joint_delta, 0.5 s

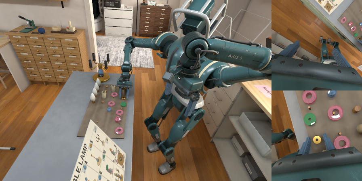R joints 67 60 -93 123 -116 50 6, 392 -149 29, 23 39 -89, 87 -49 1, 41. L joints -8 129 29 100 132 -98 26, 370 348 402, 0 0 -100, 0 -100 0, 110. Torso joints 443. Base. Camera 688 653 763, -34 -71 -62, -92 40 5

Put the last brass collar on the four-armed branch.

R498495499494501501498460 B500500500
